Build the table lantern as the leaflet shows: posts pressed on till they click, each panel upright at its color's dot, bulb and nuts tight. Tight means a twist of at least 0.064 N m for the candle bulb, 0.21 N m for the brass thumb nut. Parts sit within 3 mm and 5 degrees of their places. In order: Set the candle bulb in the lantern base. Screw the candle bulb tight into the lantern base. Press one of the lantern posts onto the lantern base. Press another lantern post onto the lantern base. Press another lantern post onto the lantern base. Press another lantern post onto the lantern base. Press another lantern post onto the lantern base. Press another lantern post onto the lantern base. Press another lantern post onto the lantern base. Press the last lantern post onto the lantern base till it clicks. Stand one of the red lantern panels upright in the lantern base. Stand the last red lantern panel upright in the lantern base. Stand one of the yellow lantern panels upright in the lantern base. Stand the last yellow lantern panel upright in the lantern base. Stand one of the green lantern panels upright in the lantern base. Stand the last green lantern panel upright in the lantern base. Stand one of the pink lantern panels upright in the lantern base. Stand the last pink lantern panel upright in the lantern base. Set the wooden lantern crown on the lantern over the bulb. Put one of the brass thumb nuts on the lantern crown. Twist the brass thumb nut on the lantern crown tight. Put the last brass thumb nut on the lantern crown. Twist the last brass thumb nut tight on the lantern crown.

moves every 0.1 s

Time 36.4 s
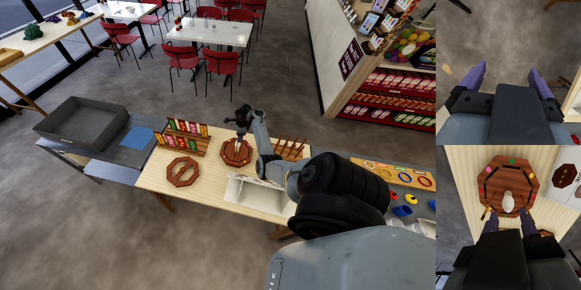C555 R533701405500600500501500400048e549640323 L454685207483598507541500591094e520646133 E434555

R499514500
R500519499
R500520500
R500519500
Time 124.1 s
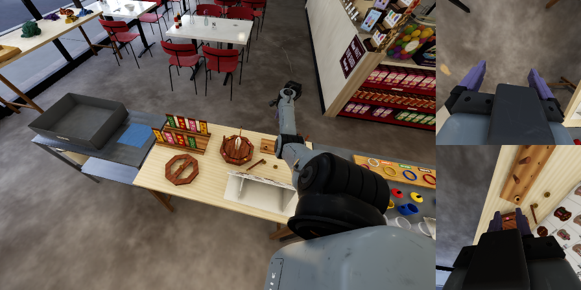C555 R593680424500600500537500407032e568627338 L457687206483598507540500591094e524647133 E434555

R500520500e500520500 L500520500e500520500
R500521500e500520500 L500520500e500520500
R500520500e501520500 L500519500e500520500
R500517500e501520500 L500517500e500520501
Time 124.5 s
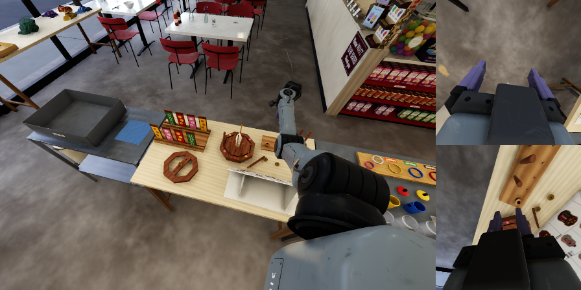C555 R593685421500600500535500406032e566632336 L453692206483598508542500591094e517651132 E434555

R500511500e502518500 L500511500e500519502
hold
hold
hold
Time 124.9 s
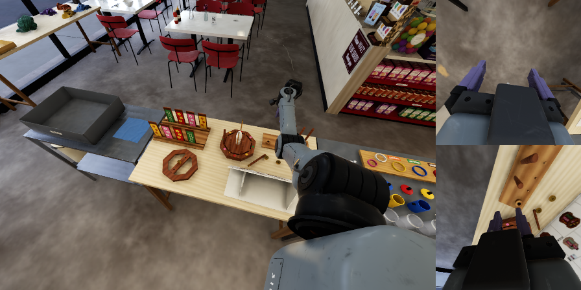C555 R593682421500600500535500406032e567631336 L454689206483598508542500591094e519650132 E434555

hold
hold
B498500500
B487498500
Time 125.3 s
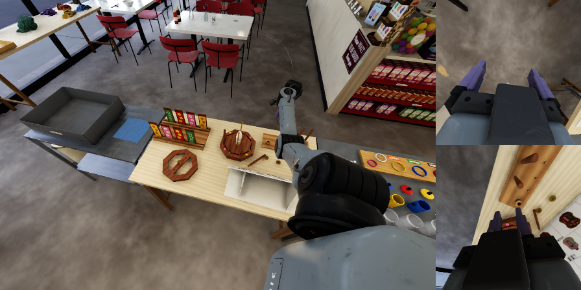C555 R593682421500600500535500406032e567631335 L454689205483598508542500591094e519650132 E434555

L501500500 B473496500
B465495500
B468495500
B482497500
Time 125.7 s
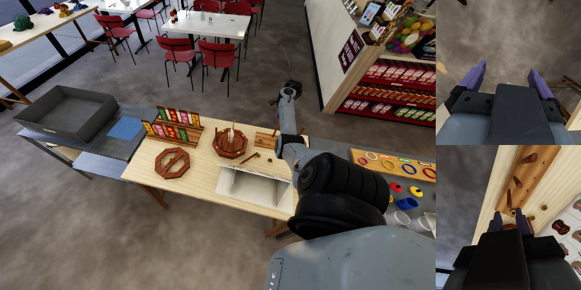C555 R592677421500600500536500407032e567626336 L456684204484598507541500591094e521645131 E434555

hold
hold
hold
hold
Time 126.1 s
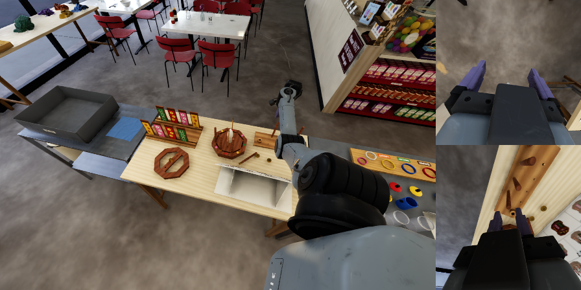C554 R591676425500600500536500407032e566624340 L453682209483598508541500591094e518644136 E434555

hold
hold
hold
hold
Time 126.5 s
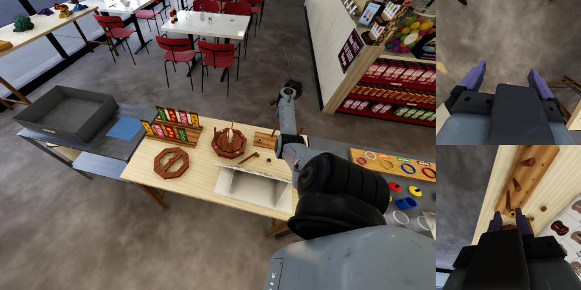C554 R591676425500600500535500407032e566624340 L453682209483598507541500591094e518644136 E434555

R501509500
R501519500
R500524500
R500526500
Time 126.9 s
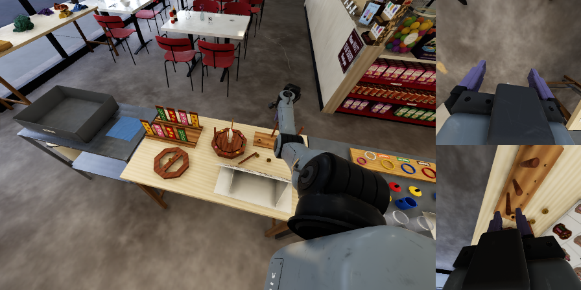C554 R591683425500600500535500407032e565624340 L453682209483598507541500591094e518644136 E434555

R500524500
R500520500
R500511500500500500500
hold
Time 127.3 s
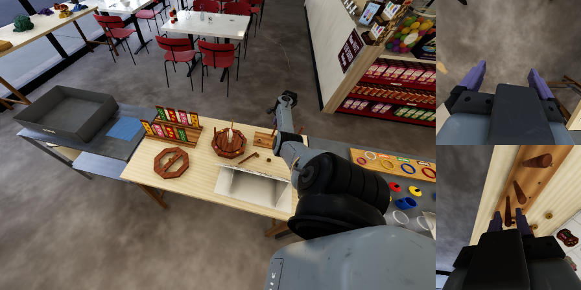C554 R591691425500600500536500407032e564623341 L453682209483598507541500591094e518644136 E434555

hold
hold
R500500500500500500468
hold
hold
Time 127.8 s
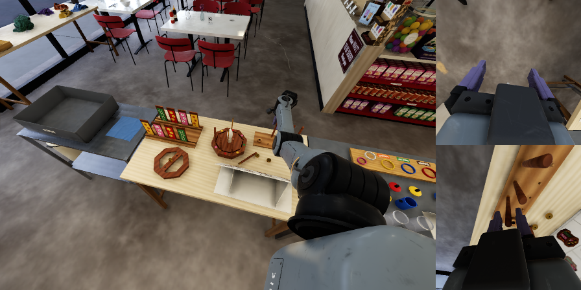C554 R591691425500600500536500407025e564623341 L453682209483598507541500591094e518644136 E434555

hold
hold
hold
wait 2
R501491500
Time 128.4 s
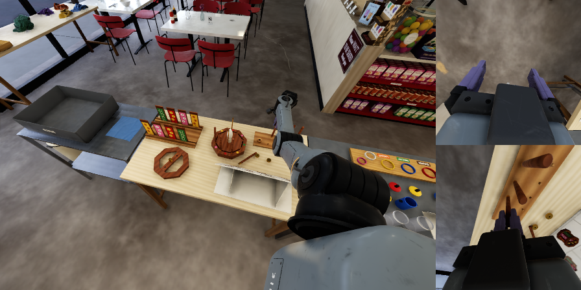C554 R591691425500600500536500407012e564623341 L453682209483598507541500591094e518644136 E434555

R499483501
R490485503
R479490505500499500500
R465490507500497500500
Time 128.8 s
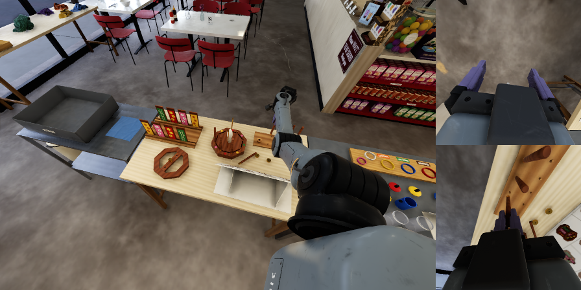C554 R587685427500600500536500407012e562624341 L453682209483598507541500591094e518644136 E434555

R455487510499496500500
R452484511500496500500
R452481510500496501500
R452481508500495501500
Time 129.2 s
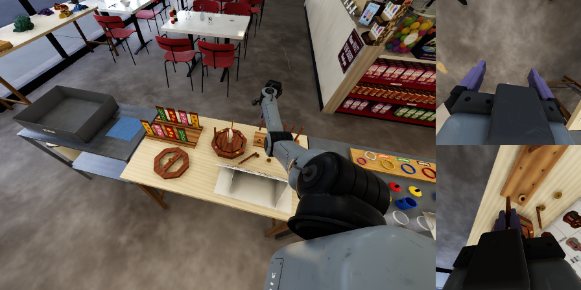C554 R566678431500600500542500409012e555623343 L453682209483598507541500591094e518644136 E434555

R452479507500496500500
R452480505500496500500
R451482503500496501500
R450485499500496501500
